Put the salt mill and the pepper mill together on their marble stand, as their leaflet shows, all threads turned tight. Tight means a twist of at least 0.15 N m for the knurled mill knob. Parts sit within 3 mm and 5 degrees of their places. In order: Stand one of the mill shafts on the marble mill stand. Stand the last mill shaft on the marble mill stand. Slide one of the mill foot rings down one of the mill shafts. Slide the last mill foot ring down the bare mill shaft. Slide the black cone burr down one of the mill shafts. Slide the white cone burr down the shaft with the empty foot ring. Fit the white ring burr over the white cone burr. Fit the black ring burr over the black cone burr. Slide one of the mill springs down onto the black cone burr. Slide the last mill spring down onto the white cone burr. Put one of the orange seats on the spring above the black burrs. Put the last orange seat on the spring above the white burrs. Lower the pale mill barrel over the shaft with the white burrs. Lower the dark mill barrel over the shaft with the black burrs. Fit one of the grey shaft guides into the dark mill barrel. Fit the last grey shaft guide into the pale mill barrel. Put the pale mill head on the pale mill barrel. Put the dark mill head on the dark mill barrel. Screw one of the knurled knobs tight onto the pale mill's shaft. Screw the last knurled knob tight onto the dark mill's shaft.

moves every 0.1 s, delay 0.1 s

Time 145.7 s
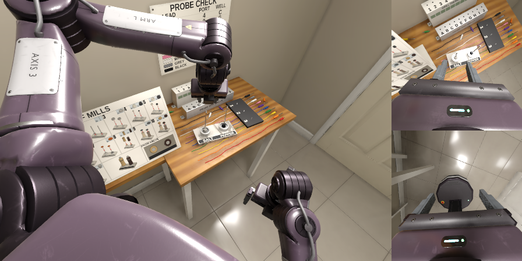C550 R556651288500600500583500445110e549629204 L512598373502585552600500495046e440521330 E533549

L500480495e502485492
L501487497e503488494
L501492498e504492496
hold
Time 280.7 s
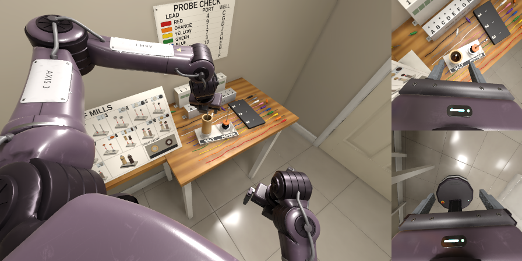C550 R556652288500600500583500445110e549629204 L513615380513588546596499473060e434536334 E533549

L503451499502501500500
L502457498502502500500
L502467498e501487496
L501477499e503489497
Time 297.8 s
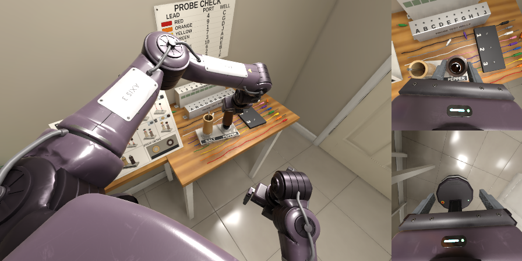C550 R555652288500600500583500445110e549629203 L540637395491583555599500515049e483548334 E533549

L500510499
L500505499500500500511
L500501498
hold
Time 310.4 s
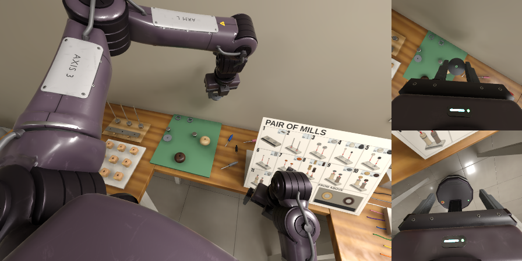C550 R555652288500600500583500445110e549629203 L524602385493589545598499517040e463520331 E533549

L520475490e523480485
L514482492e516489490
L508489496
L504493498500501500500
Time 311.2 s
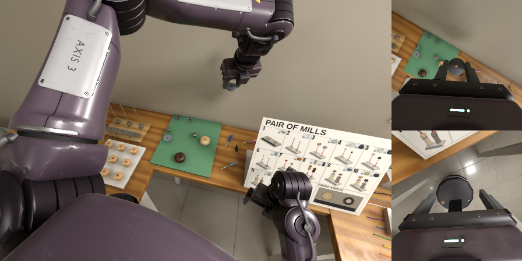C550 R555652288500600500583500445110e549629203 L533592381493589545599500517040e470514326 E533549

B501499498
B502495490
B504489479
B507482468
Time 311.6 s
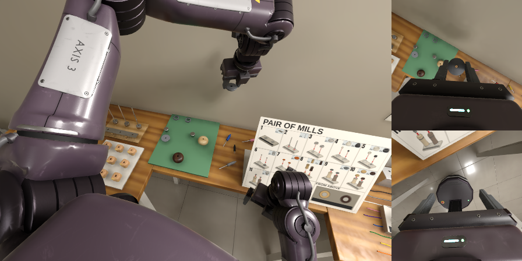C550 R556652288500600500583499445110e551629203 L533592381493589545599499517040e472514326 E533549

B509477458
B511472449
B512468441
B513465435
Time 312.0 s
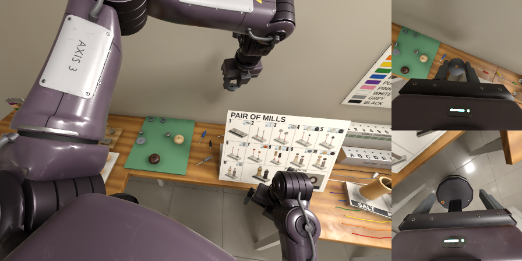C550 R556652288500600500583500445110e549629203 L533592381493589545599500517040e471514326 E533549

B514462429
B514460425
B515458423
B515458423
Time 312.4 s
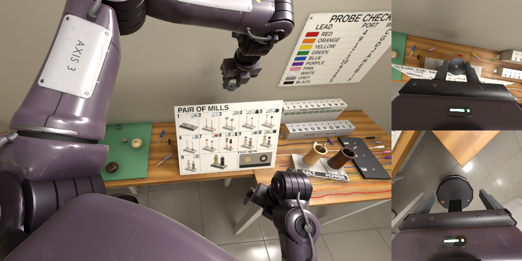C550 R556652288500600500583500445110e549629203 L533592381493589545599500517040e470514326 E533549

B515459424
B514460426
B513462431
B512466437
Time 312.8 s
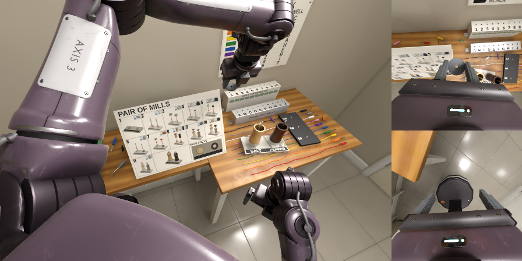C550 R555652288500600500583500445110e549629203 L532592381493589545599500517040e469513326 E533549

B511470444
B510474452
B509479462
B506485472
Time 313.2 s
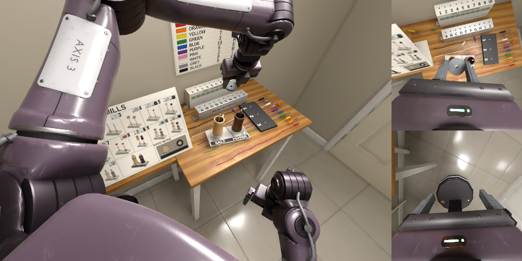C550 R555652288500600500583500445110e548629204 L532591381492589545599500517040e469514327 E533549

B504491482
hold
hold
hold
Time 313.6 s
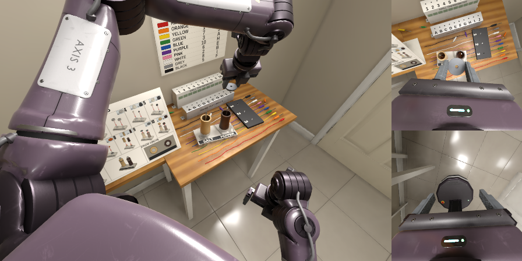C550 R555652288500600500583500445110e549629204 L532592381493589545599500517040e469514327 E533549

hold
hold
hold
hold
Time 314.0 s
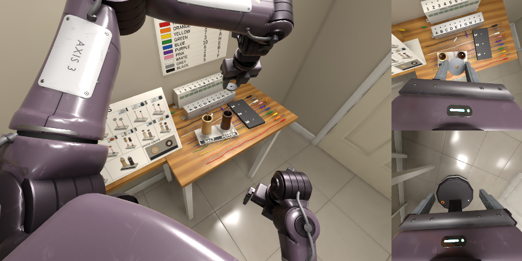C550 R555652288500600500583500445110e549629204 L533592381493589545599500517040e470514326 E533549

hold
hold
L500505500
L503513502
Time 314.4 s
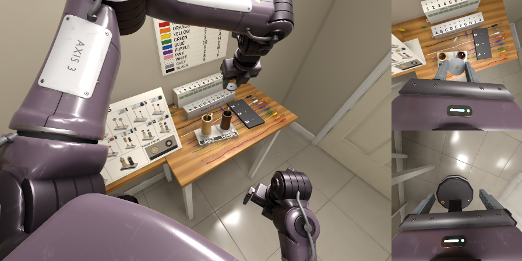C550 R555652288500600500583500445110e549629204 L533593381493589545599500517040e470514327 E533549

L505524504
L507533506
L508539508
L508542508
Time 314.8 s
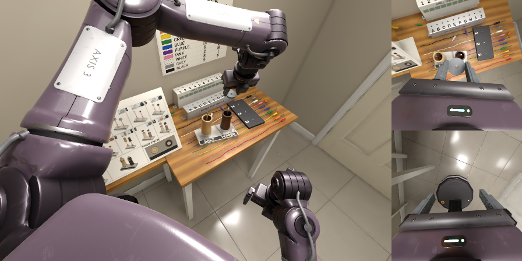C550 R555652288500600500583500445110e549629204 L536607385492589544599500517040e475522329 E533549

L507538507
L506531505
L504522503
L503515502
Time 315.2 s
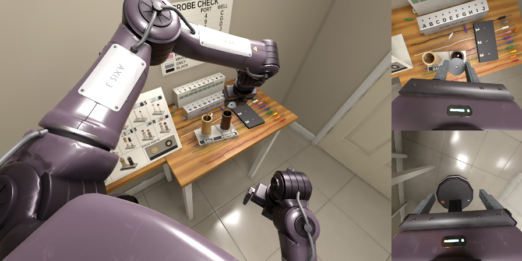C550 R555652288500600500583500445110e549629203 L539621387493589545599500517040e480530331 E533549

L501508501
L500505499e501509502
Le501508502
hold
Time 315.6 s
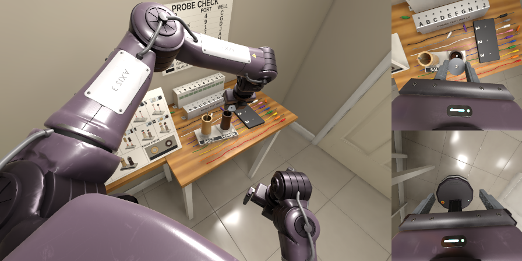C550 R555652288500600500583500445110e549629203 L539624388493589545599500517040e480533332 E533549

hold
hold
hold
hold
L499499499
hold
L499499499
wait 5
L499499500
L499500502
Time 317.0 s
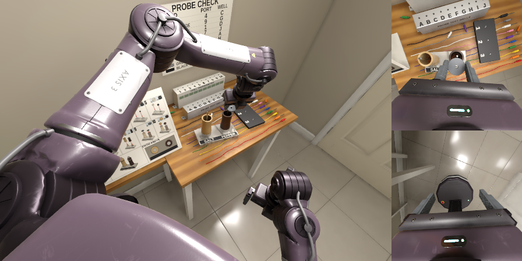C550 R555652288500600500583500445110e549629203 L539624388493589545599500517040e480533332 E533549

L498500503
L499500503500501500500
L499500504
L498500504
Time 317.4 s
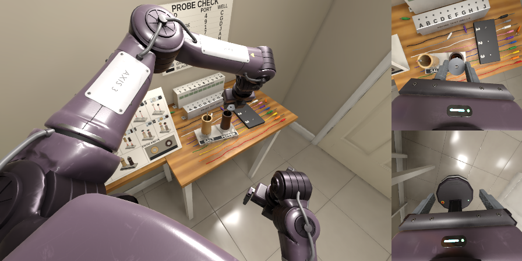C550 R555652288500600500583500445110e549629203 L539624390493589545599500516040e480534332 E533549

L499500504
L499500504
L499500504
L499500504
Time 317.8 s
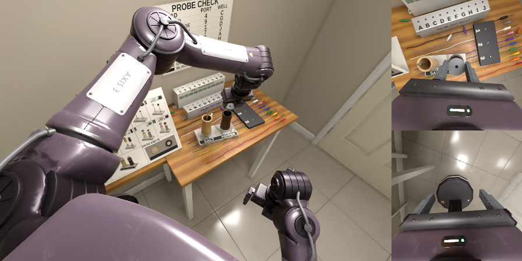C550 R555652288500600500583500445110e549629203 L538625393493589545599500516040e481535332 E533549

L499501503
L499501503
L499502502
L499503501
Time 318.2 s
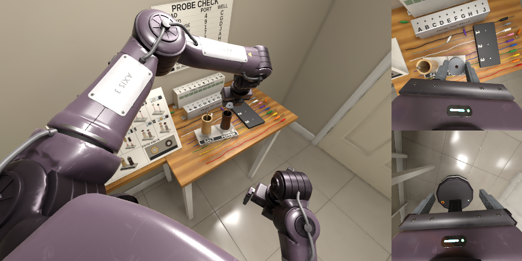C550 R555652288500600500583500445110e549629203 L538626395493589545599500516040e481536333 E533549

L499504500e503510502
L499504499e502512503
hold
hold
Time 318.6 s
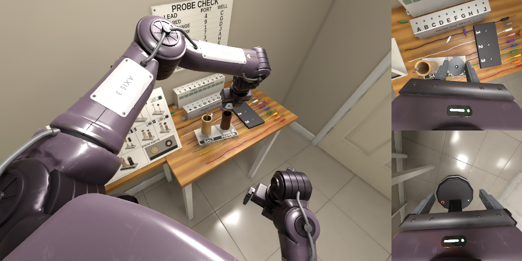C550 R555652288500600500583500445110e549629203 L538628395493589545599500516040e481539333 E533549

L500499498
hold
hold
L500506499e504510501
L500513499e504517502
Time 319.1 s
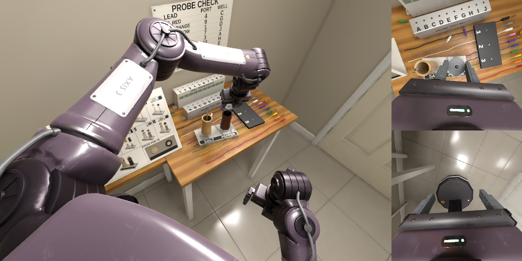C550 R555652288500600500583500445110e549629203 L538628395493589545599500516040e481540334 E533549

L499517499e505518502
L499517499
L500512498
L500507498500500501513
